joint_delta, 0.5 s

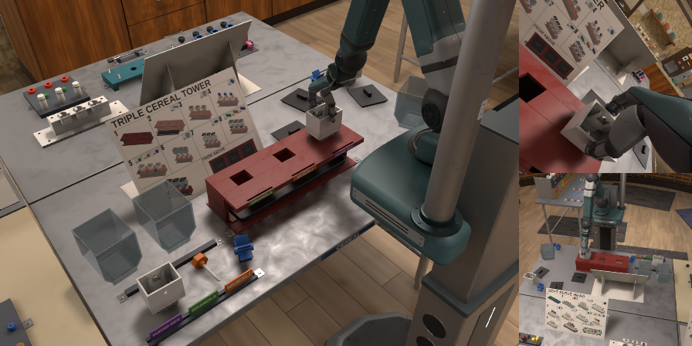R joints 9 27 136 -15 -10, 495 -60 986, -9 -9 -99, 100 -3 -9, 55, tips 16 8 125, 21 78 125, 5 79 125. Torso joints 763. Base. Camera -360 781 1811, 61 -43 -66, -61 -79 -4

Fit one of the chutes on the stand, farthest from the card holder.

R501526496478499485t501519499i500486498m500495499 B500500500
